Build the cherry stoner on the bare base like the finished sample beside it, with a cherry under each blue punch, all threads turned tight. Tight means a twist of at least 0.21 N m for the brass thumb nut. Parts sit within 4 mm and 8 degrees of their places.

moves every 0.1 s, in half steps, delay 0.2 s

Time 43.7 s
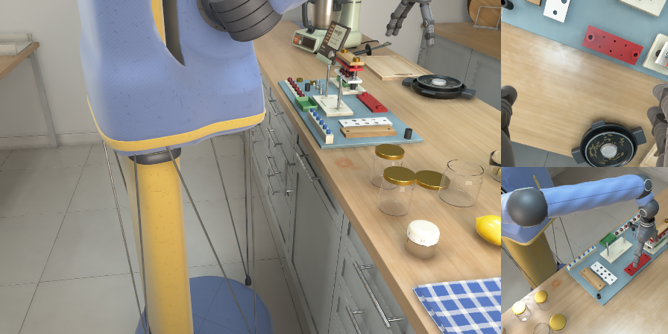C529 R638579627499600500459499591153t500408677i515590678m485590678e615463523

R497498501
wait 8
R492496502t500501500i500499500m500499500
R472496503t500509500i500491500m500491500
R455498504499500497500t500512500i500488500m500488500
R465498503t500511499i500489499m500489499
Rt500508499i500490499m500490499
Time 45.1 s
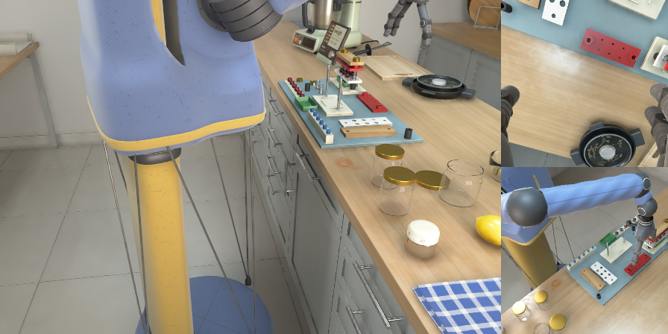C529 R633579628500600500459500591143t500416677i515582679m485582679e615463523

Rt500507500i500489500m500489500
Rt500506500i500488500m500488500
Rt500506500i500488500m500488500
Rt500507500i500488500m500488500
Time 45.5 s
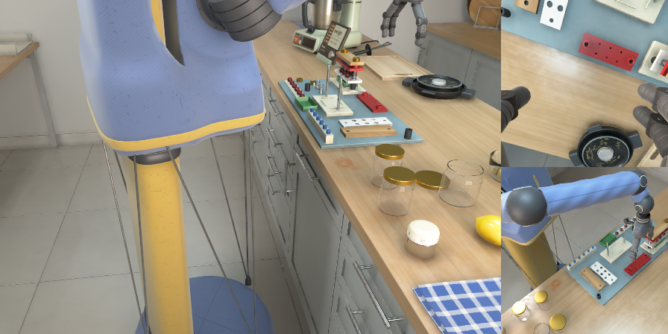C529 R632579628500600500459500591120t500426677i515568678m485568678e615463523

R493496503t500508500i500488500m500488500
R492494502t500508500i500488500m500488500
Rt500509500i500488500m500488500
Rt500509500i500488500m500488500
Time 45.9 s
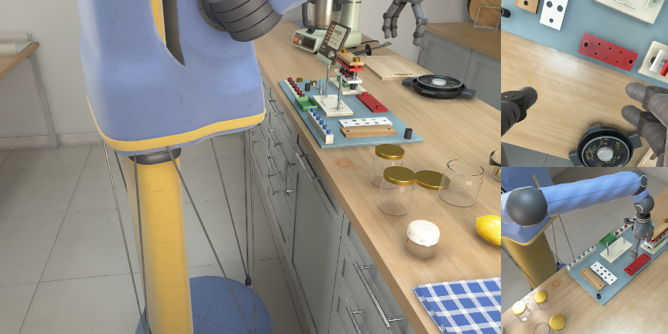C529 R631579628500600500459500591096t500435677i515554678m485554678e615462523

R496498502t500510500i500488500m500488500
Rt500510500i500488500m500488500
Rt500510500i500488500m500488500 B499501500
Rt500512500i500488500m500488500 B494507500
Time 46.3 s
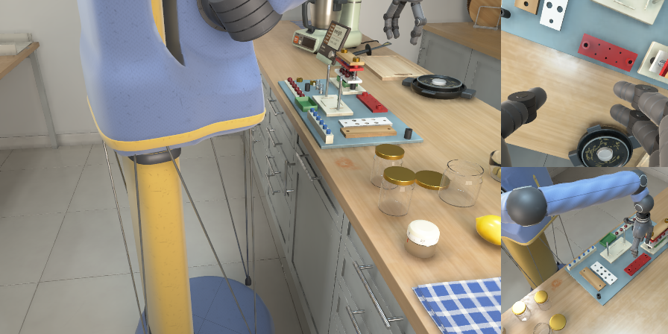C529 R631579628500600500459500591071t500447677i515540678m485540678e615462523

Rt500512500i500488500m500488500 B486517500
Rt500512500i500490500m500490500 B477527500
Rt500512500i500495500m500495500 B469535500
Rt500512500i500497500m500497500 B464541500
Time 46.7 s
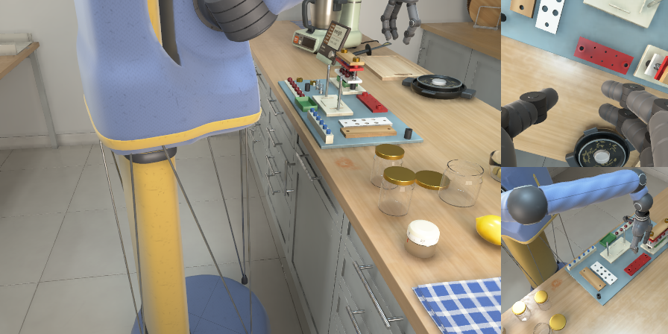C529 R626579630500600500459500591046t500459677i515527678m485527678e610462525

Rt500512500 B461544500
Rt500506498i500493498m500493498 B462543500
Rt500503500i500499500m500499500 B465539500
Rt500506498i500496499m500496499 B471533501
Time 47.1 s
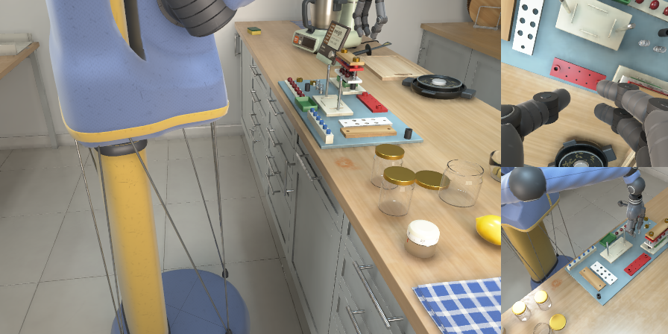C529 R599578642500600500459500591025t500474676i515522678m485522678e584462537

Rt500513496i500492497m500492497 B479524501
Rt500501500i500499500m500499500 B489513500
Rt500496502i500504501m500504501
hold
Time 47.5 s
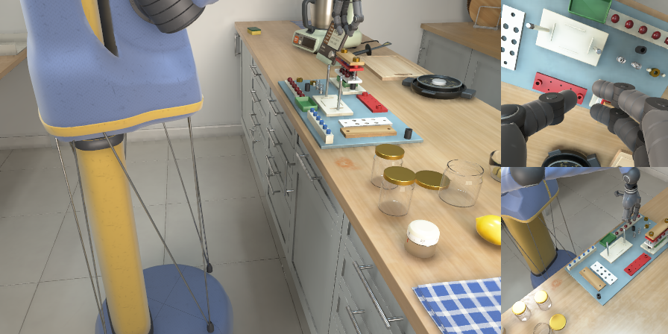C529 R587578649500600500459501591010t500483674i515516676m485516676e571463543

hold
hold
hold
hold
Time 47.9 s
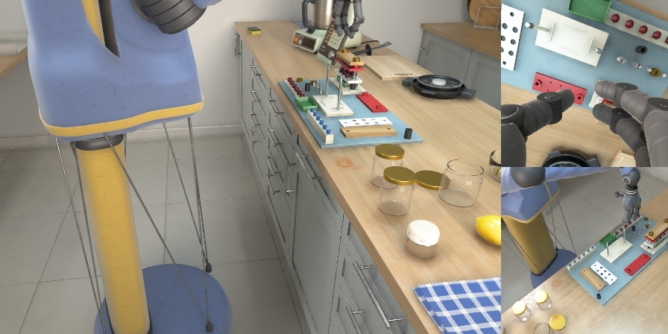C529 R588579648500600500459500591023t500476677i515521678m485521678e571462543

hold
hold
hold
hold
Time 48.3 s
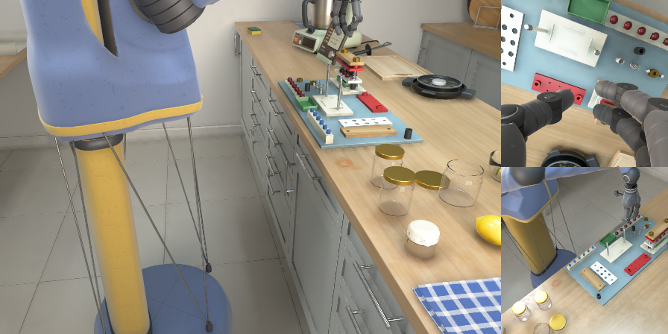C529 R587579648500600500459500591023t500476677i515521678m485521678e571462543

R506494480500498500500
R517494456500496500500
R530508429500494500500
R541524408500492500500e517512423
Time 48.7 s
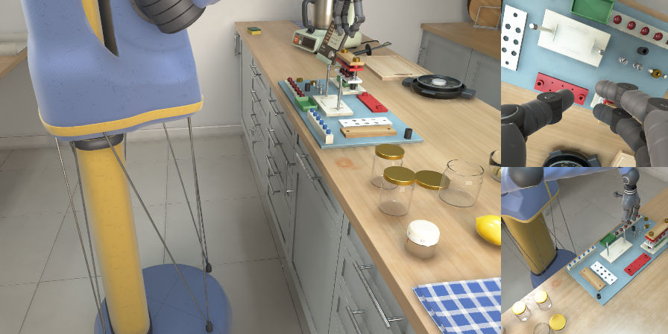C529 R589578643500600500457500590023t500476677i515522678m485522678e572462538

R548536398500492500500e516516417
R548540398500492500500e518524418
R546544401500492500500e517528420
R546546401498492499500e515530422
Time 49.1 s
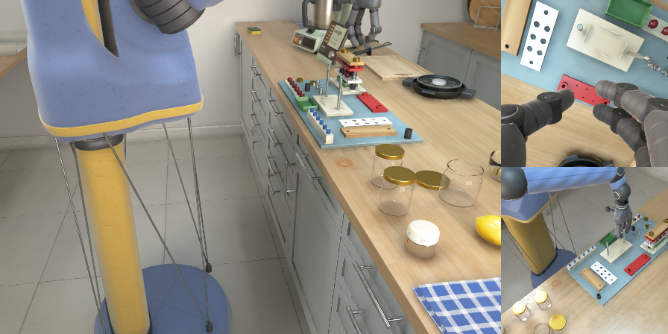C529 R600586621500600501452499588023t500476677i515522678m485522678e575465520

R544550400498492499500e512532427
R546552401498492499500e510534426
R545554403500492500500e518560418
R545556403498492499500e519570417
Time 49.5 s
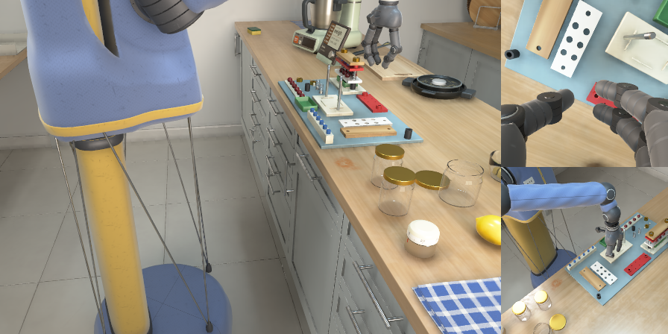C529 R611598599500600500446500584023t500476677i515522678m485522678e578471502

R545558403498492499500e509556427
R542560406498492499500e505550434
R540564414499494497500e509574432
R536570419499494497500
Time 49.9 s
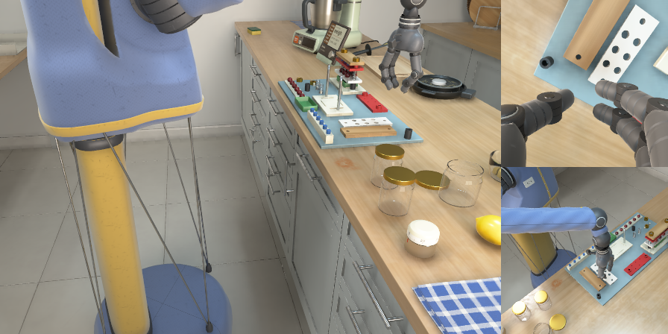C529 R621611577499600500441499581023t500476677i515522678m485522678e580484485

R526566438500494500500
R516554465e507548478
R506532487e509546487
R499514497e507536493
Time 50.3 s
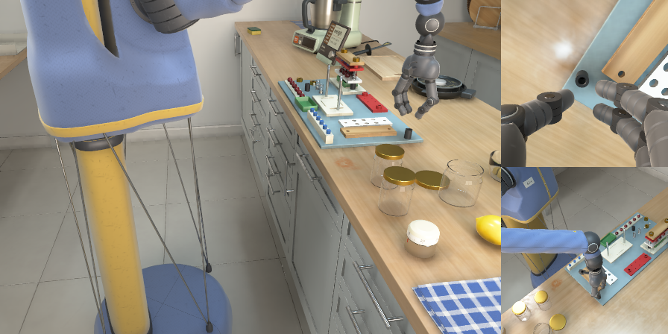C529 R628626564499600501438499578023t500476677i515522678m485522678e581497475

R497502501e504518498
Re503512502
hold
hold
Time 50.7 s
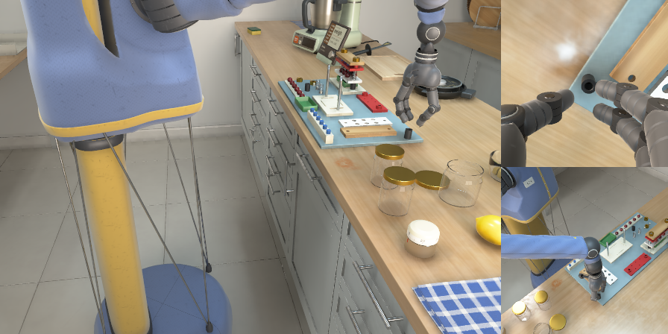C529 R628628563500600500438500579023t500476677i515522678m485522678e582501473

R491510499
R485520497
R489526498
R496528499
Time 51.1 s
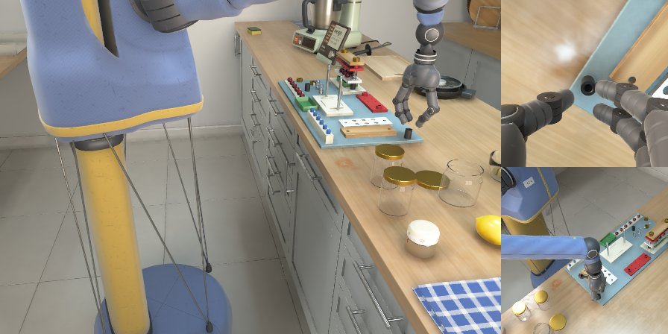C529 R627630563500600500438500579023t500476677i515522678m485522678e582502473

R497526501
R496522502
R496512502
hold
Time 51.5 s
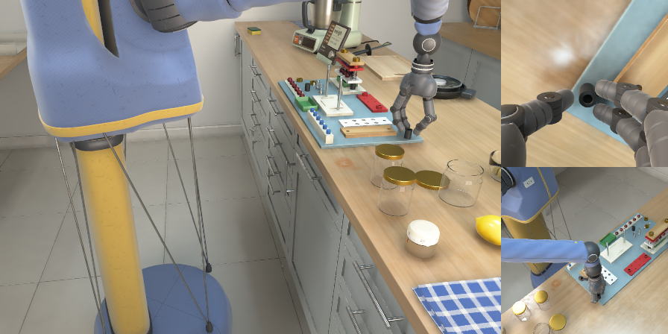C529 R627637562500600500438500579023t500476677i515522678m485522678e583506473

hold
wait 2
Rt500505500i500496500m500496500
hold
Rt500505500
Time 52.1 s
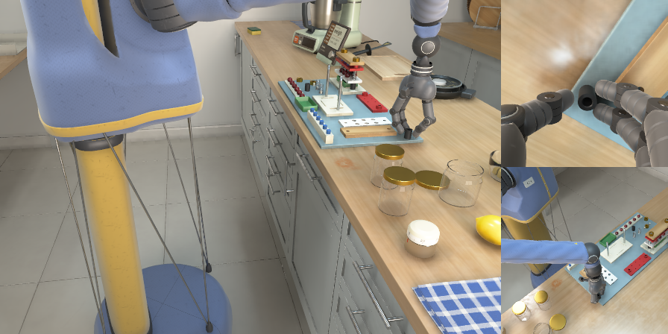C529 R627638562500600500438500579022t500477677i515521678m485521678e583507473

Rt500505500i500496500m500496500
Rt500505500i500496500m500496500
Rt500502500m500496500
Rt500502499i500499500m500499500
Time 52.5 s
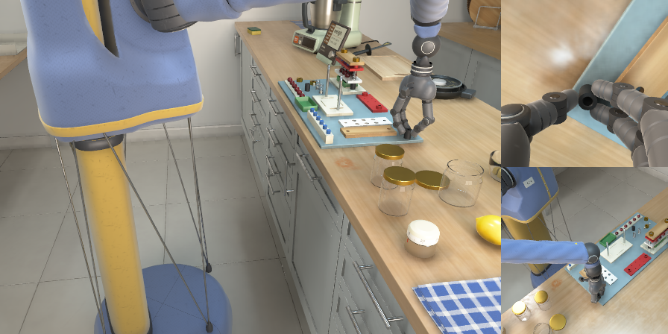C529 R627638562500600500438500579012t500483677i515517678m485517678e583507473

Rt500506497i500497498m500496498
Rt500511495i500494497m500493497
Rt500512495i500492497m500492497
R497494501m500492497
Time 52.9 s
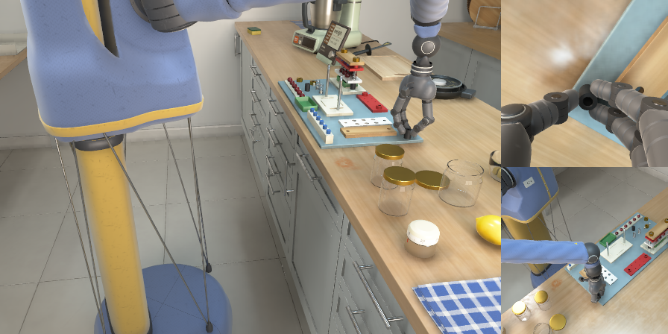C529 R627638562500600500438500579009t500484676i515516677m485516678e583507473

R497488501t500510496
R491476506500498500500e498484503
R482462517e497476508
R465446535498496499500e498474513
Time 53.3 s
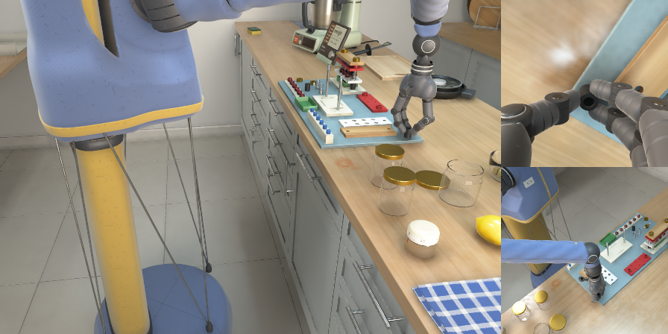C529 R626636563500600500438499578008t500485676i515515677m485516678e583505473

R448432554498494499500e501472524
R435430567500494500500e501464532
R429430575500492500500
R425432578499492502500
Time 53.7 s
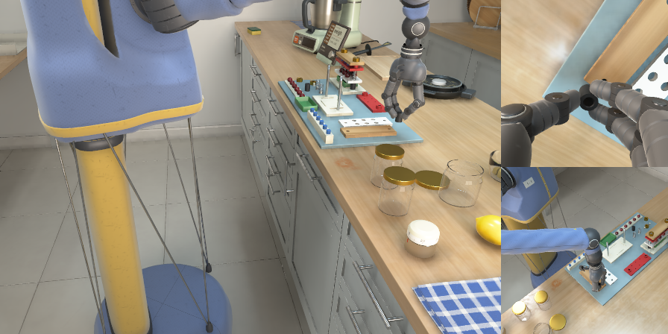C529 R616623573501600501435500576008t500485676i515515677m485516678e582497478

R424436579499492502500
R422440578499492502500e502464556
R421442580499492502500e500462562
R422444583501490503500e501468565
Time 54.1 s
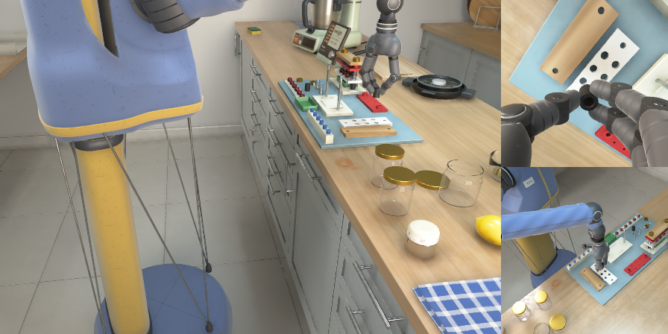C529 R600609590501600500430501572008t500485676i515515677m485516678e583488490

R422450583501490503500e493454572
R428464573500492500500e486444572
R443484558500494500500e492468557
R464500536e500496533
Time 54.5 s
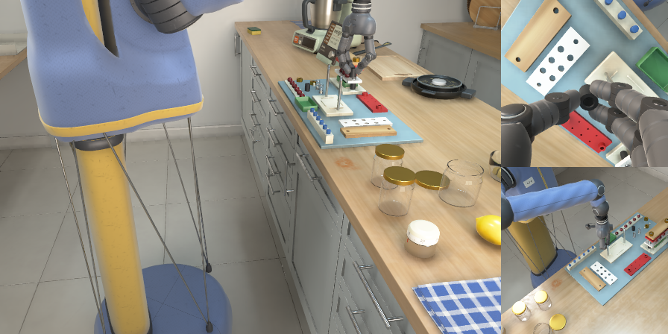C529 R584599608501600500425501567008t500485676i515515677m485516678e581477506

R484508513
R496508502
R498502499502500501500
hold
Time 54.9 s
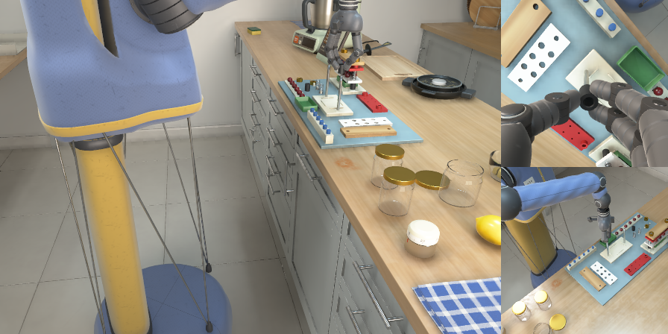C529 R579600613500600500425500566008t500485676i515515677m485516678e580476511

hold
hold
hold
R499502504
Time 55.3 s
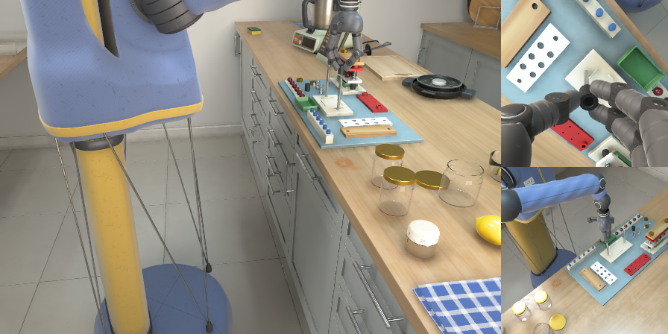C529 R579600613500600500424500566008t500485676i515515677m485516678e581476511

R503506507t500509497m500491497
R501510506
R498514503
R496530502
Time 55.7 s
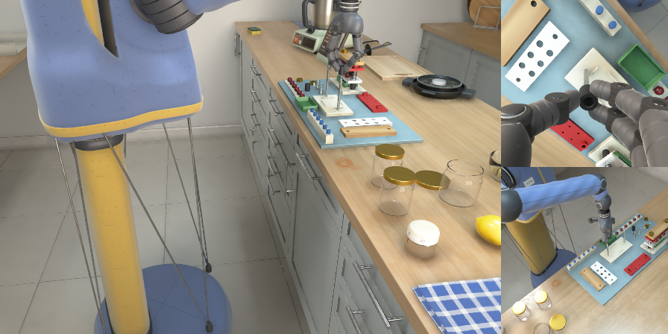C529 R580601613500600500425500566008t500485676i515515677m485516678e581477511

R497548501
R497568501e517542514
R497582501e518548516
R497588501e520556518
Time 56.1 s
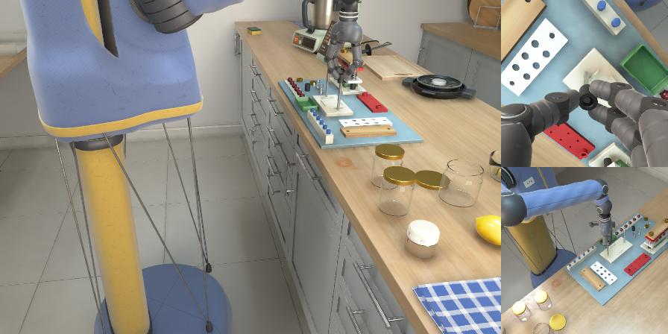C529 R580610613500600500425500566008t500485676i515515677m485515678e583482513

R497582501
R497564501
R497546501
R497522501
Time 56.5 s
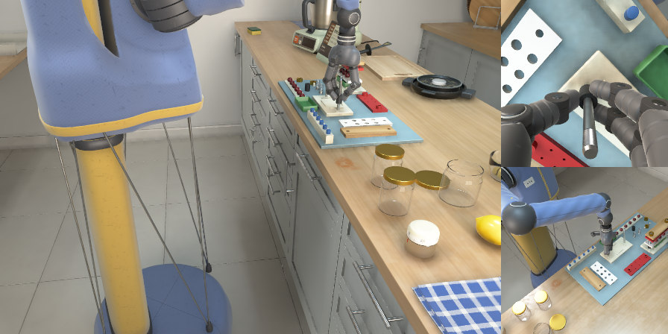C529 R580630613500600500425500566008t500485676i515515677m485515678e588495517

hold
R494498501
hold
R497498501
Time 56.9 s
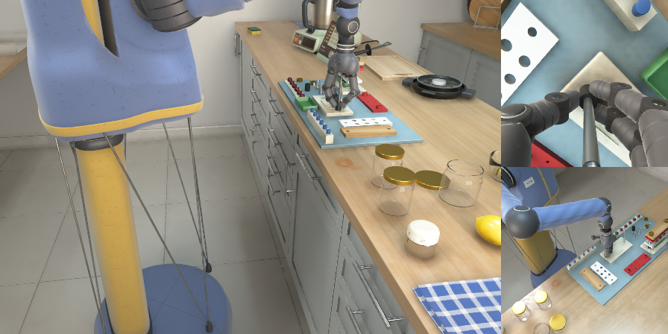C529 R580634613500600500425500566008t500485676i515515677m485515678e588497518

hold
Rt500505498i500497499m500496498
R497496501t500499500i500499500m500499500
R497494501t500498500i500501500m500501500
Rt500497500i500503500m500503500
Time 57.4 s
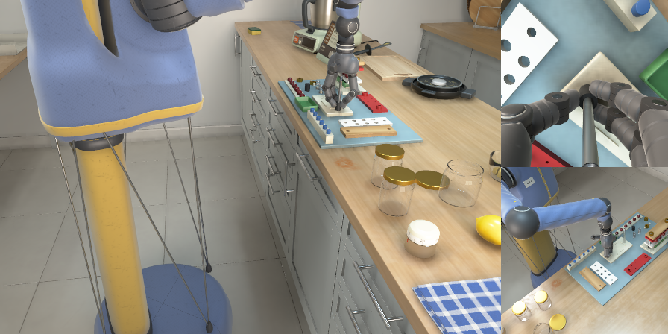C529 R580634613500600500425500566009t500484676i515515677m485516678e588497518

Rt500497500i500504500m500504500
Rt500497500i500505500m500504500
Rt500496500i500503500
R497494501i500502500m500502500
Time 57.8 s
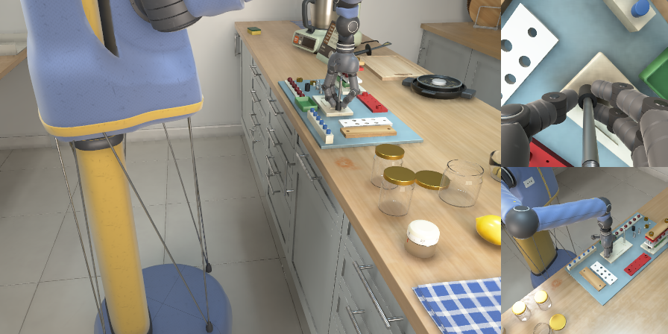C529 R580633613500600500425500566016t500480677i515518677m485519678e588497518

R497482501i500502500
R498466503t500499500m500501500e494480498
R499448509e491468499
R505430522e488462507
